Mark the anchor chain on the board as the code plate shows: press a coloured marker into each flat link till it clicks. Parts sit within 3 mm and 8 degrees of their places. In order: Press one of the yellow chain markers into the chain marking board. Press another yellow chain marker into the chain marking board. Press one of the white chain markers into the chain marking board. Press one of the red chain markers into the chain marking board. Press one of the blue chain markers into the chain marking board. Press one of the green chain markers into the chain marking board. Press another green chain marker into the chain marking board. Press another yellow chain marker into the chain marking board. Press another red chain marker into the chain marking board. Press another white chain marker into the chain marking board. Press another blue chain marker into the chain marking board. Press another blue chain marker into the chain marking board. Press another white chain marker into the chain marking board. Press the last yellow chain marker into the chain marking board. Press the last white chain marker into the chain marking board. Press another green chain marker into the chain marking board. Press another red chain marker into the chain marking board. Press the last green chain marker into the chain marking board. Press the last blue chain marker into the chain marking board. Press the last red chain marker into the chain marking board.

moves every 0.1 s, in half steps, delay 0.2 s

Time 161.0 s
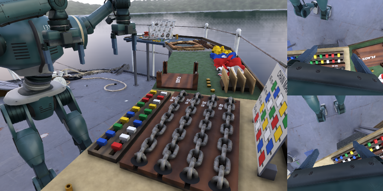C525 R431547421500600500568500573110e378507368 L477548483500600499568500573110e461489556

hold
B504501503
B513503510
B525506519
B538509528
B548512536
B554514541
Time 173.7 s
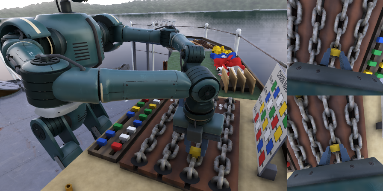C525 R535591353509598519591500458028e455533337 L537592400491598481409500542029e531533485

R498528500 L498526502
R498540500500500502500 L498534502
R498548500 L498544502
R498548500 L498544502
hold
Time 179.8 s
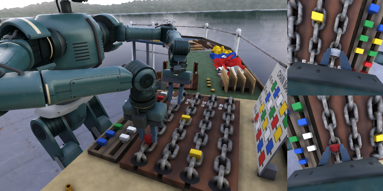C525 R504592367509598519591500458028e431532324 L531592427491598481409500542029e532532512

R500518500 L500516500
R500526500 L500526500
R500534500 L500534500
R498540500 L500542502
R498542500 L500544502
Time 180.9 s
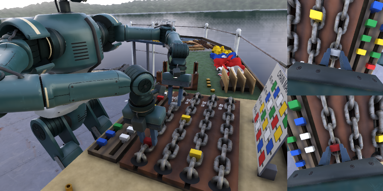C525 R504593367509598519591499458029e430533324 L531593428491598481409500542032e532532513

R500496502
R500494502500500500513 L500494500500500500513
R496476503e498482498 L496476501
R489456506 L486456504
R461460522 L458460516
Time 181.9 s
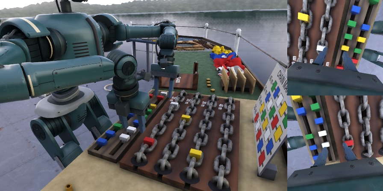C525 R488584376509598519591500458049e420529321 L514584433491598481409500542050e531528518

R438520535e473504498 L435520523e499504496
R461526522e484502498 L459526514
R483518510e494500499 L481518507
L494506503
hold
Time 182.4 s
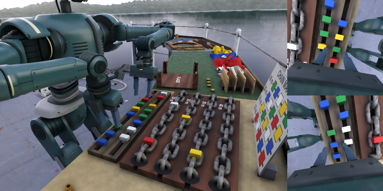C525 R471589385509598519591500458049e413530320 L496589439491598481409500542050e531530518

hold
R500522500 L500522500
R500542500 L500540500
R502540500 L500540500
R500530498500500500466 L500530500500500498466
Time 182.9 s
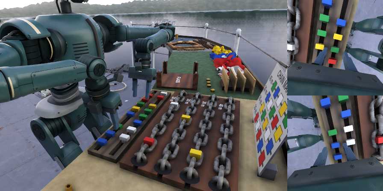C525 R471594385509598519591500458049e414532321 L495593440491598481409500542050e531533518

R500518500 L500518502
R500508500 L500508500500500500500
hold
hold
hold
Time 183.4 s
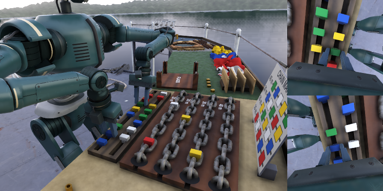C525 R471598385509598519591500458029e414534321 L495598440491598481409500542029e531535518

R500496500 L500496500
R500476500 L500476500
R504452497 L504450499
R520436487 L523436491e502458502
R541436476 L544436482
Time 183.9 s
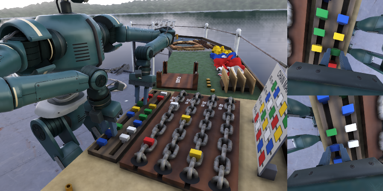C525 R471594385509598519591500458028e414532321 L496594439491598481409500542029e531533518

R564456465 L567456473
R579482459 L584480466
R587496456 L592494463
R587500454 L592500463
R587500454e548496510 L590502464
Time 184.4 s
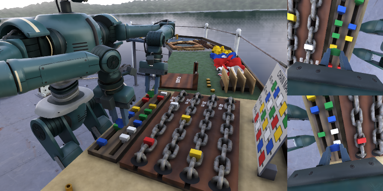C525 R487582377508598519591501458028e422528322 L512582433491598481409500542029e531527517

R587502454e554496515 L590502462
R587504454e555498517 L590504462
R583506454 L586506464
R566512465 L569514472
R543518476 L546520482
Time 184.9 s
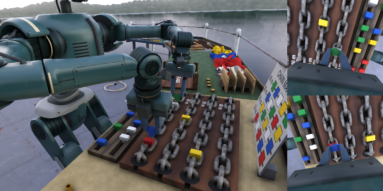C525 R511582364508598519591501458028e437528326 L538582423491598481409500542029e533528507

R520514487 L523514493
hold
R500500500 L500500500
hold
hold
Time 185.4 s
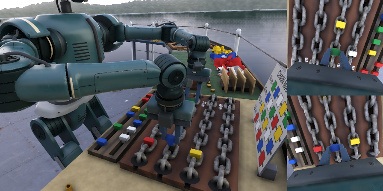C525 R519585360509598519591500458028e442529328 L546585420491598481409500542029e533530503

hold
R500514500 L500514500
R500528498 L500528502
R500532500 L500532502
R500528500 L500526500
R500522500 L500520500
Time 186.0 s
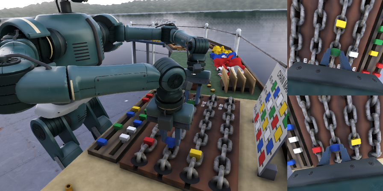C525 R519589360509598519591500458028e442531328 L546589420491598481409500542029e533532503

R500516500 L500518500
R500518500 L500520500
R500528500 L500528500
R500538500 L500538500e499508496
R498548500 L500546500
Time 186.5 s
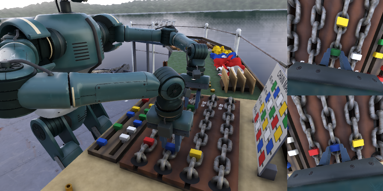C525 R520592360510598519591499458028e442533329 L547592420492598480409501542029e532534503

L500548500
hold
hold
R500524500 L500526502
R500506500501500506510 L500506502505500503510
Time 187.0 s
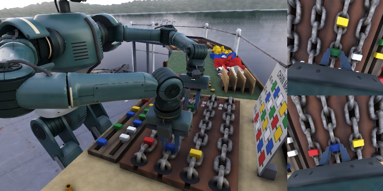C525 R520593360511598519590498457028e442533329 L547593420492598479409502542029e532533503

R498502500501500504508 L500502502504500501508
hold
hold
R500494500500500500513 L500494500500500500513
R498476502 L498476500
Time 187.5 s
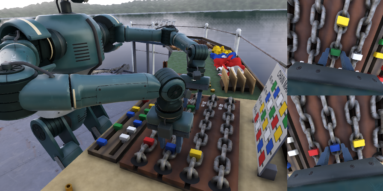C525 R519593360509598519590500457036e442533329 L547593420492598481409500542037e533533503

R491458507 L492458501
R468460529 L471460510
R444474548 L448474519
R431486558 L438486523
R429494560e462490485 L437496525
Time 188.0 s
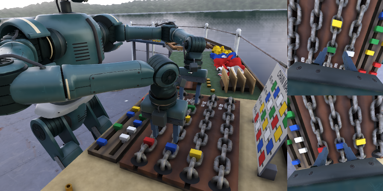C525 R512585366509598519590500457049e437530326 L540585422492598481409500542050e533529507

R430500562 L437502525
R430502562 L436502523
R428502562 L436502523
R427500560 L436502523
R429504560500498500500 L436504523
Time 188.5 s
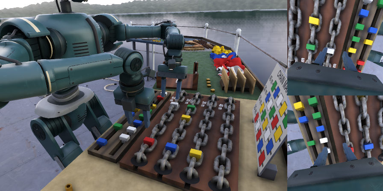C525 R490584384509598519590500457049e429529323 L521584429492598481409500542050e532528514

R433510558 L440510522
R449520543e500502498 L456520516
R469526526e505506503 L473526510e501508504
R487518512 L486518504e500502500
Le500500500
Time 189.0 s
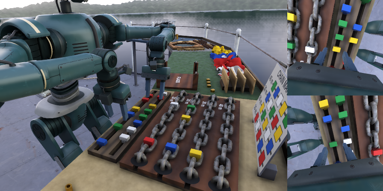C525 R476589396509598519591500458049e428530323 L508589433492598481409500542050e531530516

hold
hold
R500522500 L500520500
R500540500 L500538500
R500540500 L500538500
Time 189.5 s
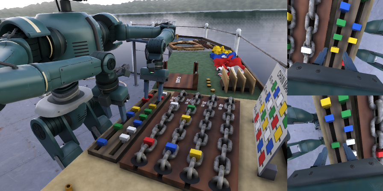C525 R476591396509598519591500458049e428531323 L508591433491598482409500542050e531531516

R500530500500500500466 L500530502500500500466
R500516500 L500518500
R502508500 L502508500
L500502500
R500502500
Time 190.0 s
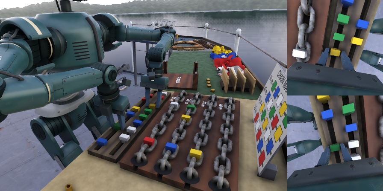C525 R476598396509598519591500458029e428535324 L508597433491598481409500542029e531534516

hold
R500498500 L500496500
R500476500 L500474500
R504450499 L502450500
R524436499 L514436502
R548436495 L531434504
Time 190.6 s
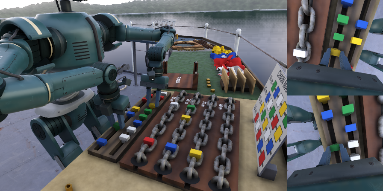C525 R477592396509598519591500458028e428532323 L508592433491598481409500542029e531532516

R574456496 L547456506
R592482495 L557482506
R600496492 L561496506
R600500492 L561500506
R600500494 L562502508
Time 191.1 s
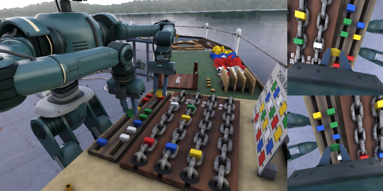C525 R495582395508598519591501458028e442529328 L519582435491598481409500542029e530527520

R600500494 L562502508
R600502492 L562500508
R600502492 L559500506
R600502494 L559500506
R600504494 L561500506
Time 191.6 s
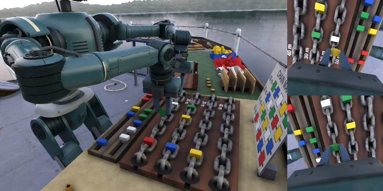C525 R525582394508598519591501458028e458529340 L538582438491598481409500542029e530528522

R600504492 L561502506
R598506493 L557506506
R578514493 L545514506
R552520495500502498500 L531520506
R526514496 L514514502
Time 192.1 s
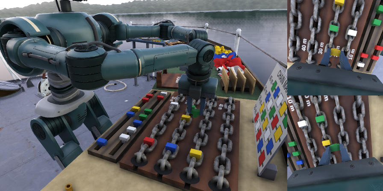C525 R549583393508598519591501458028e474530359 L553583439491598481409500542029e531529520

L504504499
R502500500
hold
hold
R498514498 L500514500
